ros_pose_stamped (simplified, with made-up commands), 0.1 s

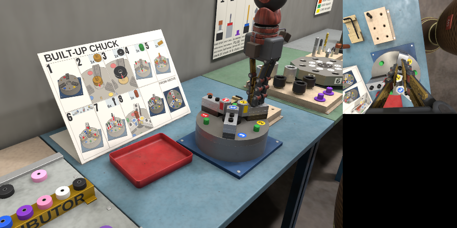R 436 167 151, 0 0 -100, -100 -3 0, 12. Camera -93 780 507, 75 -47 -47, -53 -85 1
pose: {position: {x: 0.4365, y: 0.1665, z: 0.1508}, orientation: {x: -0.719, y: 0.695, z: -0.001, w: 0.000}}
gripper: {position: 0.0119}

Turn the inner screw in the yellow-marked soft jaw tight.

pose: {position: {x: 0.4365, y: 0.1667, z: 0.1521}, orientation: {x: -0.717, y: 0.697, z: -0.001, w: 0.001}}
gripper: {position: 0.0269}
